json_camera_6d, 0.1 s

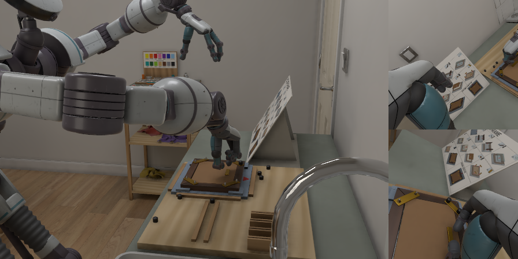R 100 120 1353, 2 96 27, 63 -22 75, 10, tips 24 38 133, 25 82 138, 9 55 93. L 20 -282 1644, 2 96 29, -90 -11 42, 119, tips 21 14 152, 30 -130 154, 6 -130 154. Base. Camera 574, -2 -96 -29
{"right": {"position": [0.100, 0.120, 1.353], "rotation": [-0.779, -0.155, 0.608, 0.627, -0.225, 0.746], "gripper": 0.010, "thumb": [0.024, 0.038, 0.133], "index": [0.025, 0.082, 0.138], "middle": [0.009, 0.055, 0.093]}, "left": {"position": [0.020, -0.282, 1.644], "rotation": [-0.434, 0.269, -0.860, -0.901, -0.107, 0.421], "gripper": 0.119, "thumb": [0.021, 0.014, 0.152], "index": [0.030, -0.130, 0.154], "middle": [0.006, -0.130, 0.154]}, "base": [0.000, 0.000, 0.000]}

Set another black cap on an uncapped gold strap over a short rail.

{"right": {"position": [0.065, 0.138, 1.311], "rotation": [-0.800, -0.158, 0.578, 0.599, -0.234, 0.765], "gripper": 0.008, "thumb": [0.024, 0.038, 0.133], "index": [0.025, 0.080, 0.136], "middle": [0.009, 0.055, 0.093]}, "left": {"position": [0.020, -0.281, 1.644], "rotation": [-0.434, 0.270, -0.859, -0.901, -0.109, 0.421], "gripper": 0.119, "thumb": [0.021, 0.013, 0.152], "index": [0.030, -0.130, 0.154], "middle": [0.006, -0.130, 0.154]}, "base": [0.000, 0.000, 0.000]}
